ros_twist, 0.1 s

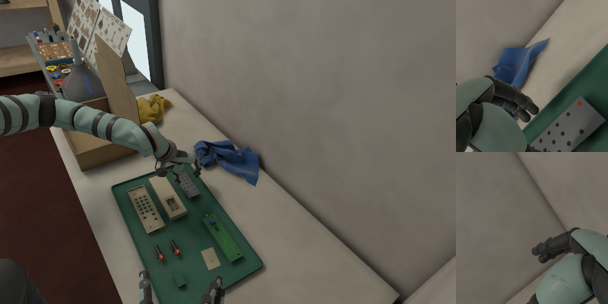R 455 -60 290, 33 93 -15, 94 -33 -1, 81, tips 13 -10 103, 18 89 104, 3 90 105. L 532 367 48, 3 1 -100, -96 -29 -3, 48, tips 13 -9 105, 18 -69 106, 4 -70 105. Base. Camera 440 -245 678, 25 72 -64, 96 -27 7

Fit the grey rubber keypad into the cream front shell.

right_twist: {linear: {x: 0.000, y: 0.000, z: 0.000}, angular: {x: 0.00, y: 0.00, z: 0.00}}
right_gripper: {position: 0.081}
right_thumb: {thumb_x: 0.000, thumb_y: 0.000, thumb_z: 0.000}
right_index: {index_x: 0.000, index_y: 0.000, index_z: 0.000}
right_middle: {middle_x: 0.000, middle_y: 0.000, middle_z: 0.000}
left_twist: {linear: {x: -0.006, y: -0.001, z: -0.066}, angular: {x: -0.01, y: 0.00, z: 0.04}}
left_gripper: {position: 0.049}
left_thumb: {thumb_x: 0.000, thumb_y: 0.000, thumb_z: 0.000}
left_index: {index_x: 0.000, index_y: 0.000, index_z: 0.000}
left_middle: {middle_x: 0.000, middle_y: 0.000, middle_z: 0.000}
cmd_vel: {linear: {x: 0.000, y: 0.000}, angular: {z: 0.00}}
